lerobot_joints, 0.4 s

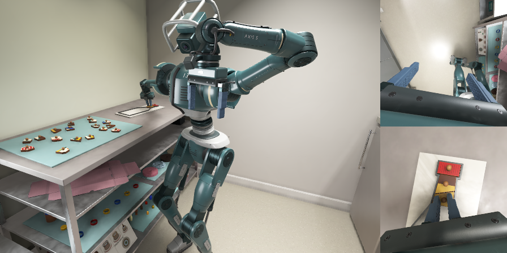R joints 105 136 -103 54 -119 72 66, -184 -806 898, -32 -24 -92, -62 78 1, 17. L joints 9 120 11 115 126 -95 27, 318 375 1180, 0 0 -100, 0 -100 0, 110. Torso joints 415. Base. Camera 755 809 1335, -62 -71 -32, -76 65 3
{"right_j1.pos": 104.6, "right_j2.pos": 135.6, "right_j3.pos": -102.9, "right_j4.pos": 53.9, "right_j5.pos": -118.9, "right_j6.pos": 71.9, "right_j7.pos": 66.4, "right_grip.pos": 15, "left_j1.pos": 9.0, "left_j2.pos": 120.2, "left_j3.pos": 11.3, "left_j4.pos": 114.6, "left_j5.pos": 125.9, "left_j6.pos": -94.7, "left_j7.pos": 26.9, "left_grip.pos": 100, "t1.pos": 415.3, "forward.pos": 0.0, "left.pos": 0.0, "turn_left.pos": 0.0}

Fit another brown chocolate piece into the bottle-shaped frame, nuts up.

{"right_j1.pos": 103.9, "right_j2.pos": 135.7, "right_j3.pos": -102.1, "right_j4.pos": 54.4, "right_j5.pos": -118.6, "right_j6.pos": 72.5, "right_j7.pos": 66.4, "right_grip.pos": 20, "left_j1.pos": 9.0, "left_j2.pos": 120.2, "left_j3.pos": 11.2, "left_j4.pos": 114.6, "left_j5.pos": 125.9, "left_j6.pos": -94.7, "left_j7.pos": 26.9, "left_grip.pos": 100, "t1.pos": 415.3, "forward.pos": -0.2, "left.pos": -0.1, "turn_left.pos": 0.0}
